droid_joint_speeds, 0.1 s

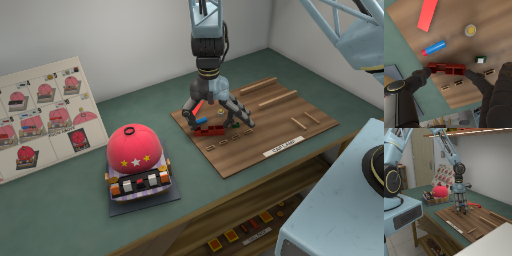R joints -23 40 -35 125 48 30 85, 580 -61 52, 0 0 -100, -70 -71 0, 79, tips 0 -52 175, 30 122 159, 0 50 178, -30 125 157. Torso joints 553. Camera 76 481 656, 56 -52 -64, -71 -70 -6

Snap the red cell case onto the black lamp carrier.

[0.00, 0.00, 0.00, 0.00, 0.00, 0.00, 0.00, 0.50, 0.000, 0.043, -0.001, 0.000, 0.000, 0.000, 0.000, 0.000, 0.000, 0.000, 0.000, 0.000, 0.000]
